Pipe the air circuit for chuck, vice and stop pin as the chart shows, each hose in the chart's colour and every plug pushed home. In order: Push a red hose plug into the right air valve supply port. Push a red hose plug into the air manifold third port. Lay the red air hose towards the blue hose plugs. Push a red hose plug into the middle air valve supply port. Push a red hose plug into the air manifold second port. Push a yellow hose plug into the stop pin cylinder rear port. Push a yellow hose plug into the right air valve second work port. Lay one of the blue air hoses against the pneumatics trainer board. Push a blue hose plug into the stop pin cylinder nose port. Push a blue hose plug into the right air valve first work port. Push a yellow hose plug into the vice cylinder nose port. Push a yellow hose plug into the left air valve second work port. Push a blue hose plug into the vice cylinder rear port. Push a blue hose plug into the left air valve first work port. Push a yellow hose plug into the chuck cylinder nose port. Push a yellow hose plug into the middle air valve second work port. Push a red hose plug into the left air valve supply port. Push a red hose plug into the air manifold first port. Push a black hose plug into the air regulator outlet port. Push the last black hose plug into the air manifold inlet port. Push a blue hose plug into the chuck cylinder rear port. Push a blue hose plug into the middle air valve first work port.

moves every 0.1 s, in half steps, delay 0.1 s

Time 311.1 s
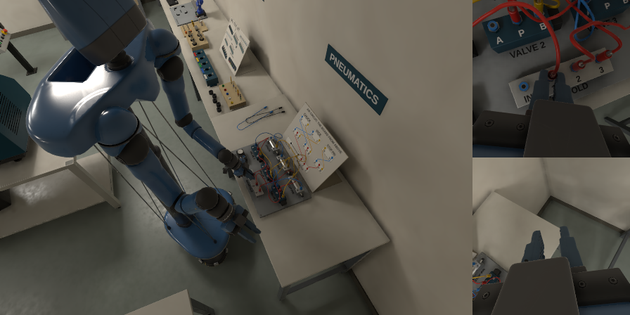C554 R494728326567564462450500413026e410750375 L492819441558581490483500402012e402751500

hold
hold
hold
L501512502501500507515
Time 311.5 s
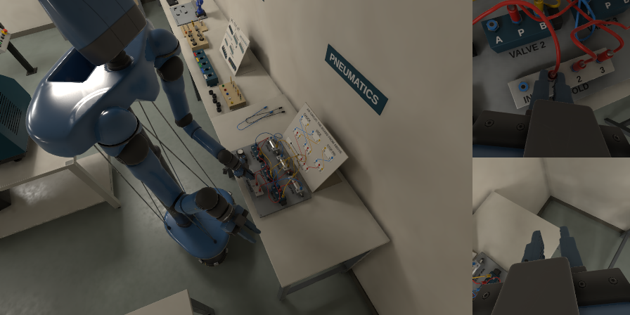C554 R494728326567564462450500413026e410750375 L492819441559580490483500402012e402751500

L500504500
L500502500
hold
hold
